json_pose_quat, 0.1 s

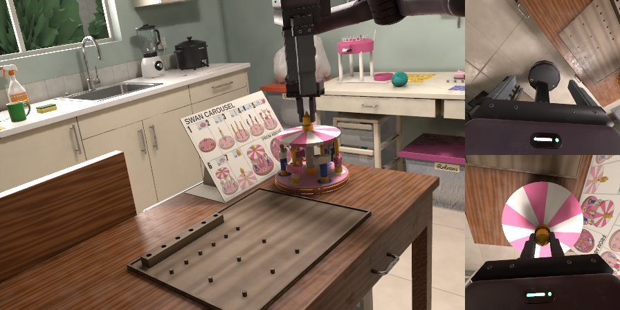R 488 -630 215, 0 0 -100, 94 -33 0, 26. L 444 159 478, 0 0 -100, 21 -98 0, 110. Base. Camera 399 797 586, 23 -92 -31, -97 -20 -13
{"right": {"position": [0.488, -0.630, 0.215], "rotation": [0.001, -0.815, -0.579, 0.000], "gripper": 0.026}, "left": {"position": [0.444, 0.159, 0.478], "rotation": [0.002, -0.994, -0.105, 0.001], "gripper": 0.110}, "base": [0.000, 0.000, 0.000]}

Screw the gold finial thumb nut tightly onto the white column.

{"right": {"position": [0.487, -0.629, 0.214], "rotation": [0.001, -0.928, -0.373, 0.001], "gripper": 0.018}}
